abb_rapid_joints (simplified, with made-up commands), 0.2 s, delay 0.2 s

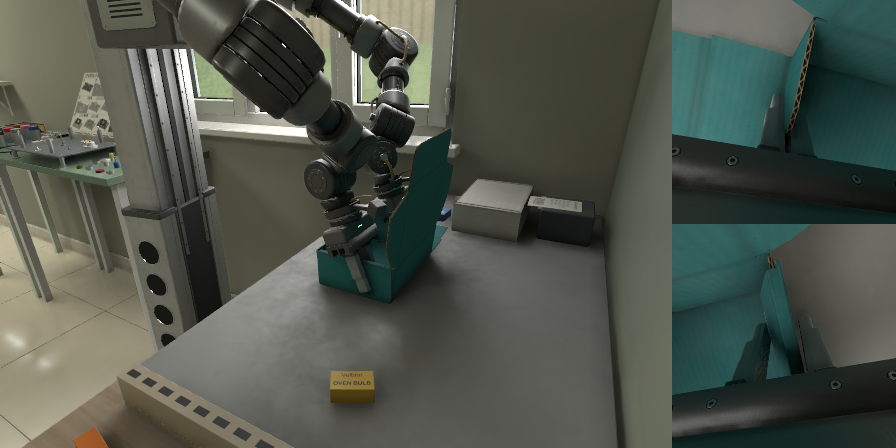R joints 58 12 -115 86 -55 -52 -8, 442 -125 832, 37 -10 -92, -19 -98 3, 30. L joints 57 13 -116 81 -34 -45 -43, 479 94 818, 40 -5 -92, -15 -99 -1, 2. Torso joints 947. Base. Camera 625 -751 1224, -34 86 -39, 94 35 -3
T_ROB_R: MoveAbsJ [57.5,11.9,-114.9,86.4,-54.6,-52.4,-7.6], v10, fine, tool0;
T_ROB_R: g_MoveTo 30.1;
T_ROB_L: MoveAbsJ [57.4,13.3,-116.1,80.9,-34.2,-45.1,-42.9], v10, fine, tool0;
T_ROB_L: g_MoveTo 2.2;
Set_torso [946.5];
Set_base [0.0,0.0,0.0];

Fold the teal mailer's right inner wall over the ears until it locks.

T_ROB_R: MoveAbsJ [58.1,14.3,-116.7,88.0,-49.4,-51.8,-11.0], v50, fine, tool0;
T_ROB_R: g_MoveTo 0.2;
T_ROB_L: MoveAbsJ [56.9,12.8,-117.0,79.2,-32.3,-43.9,-44.4], v40, fine, tool0;
T_ROB_L: g_MoveTo 0.4;
Set_torso [945.5];
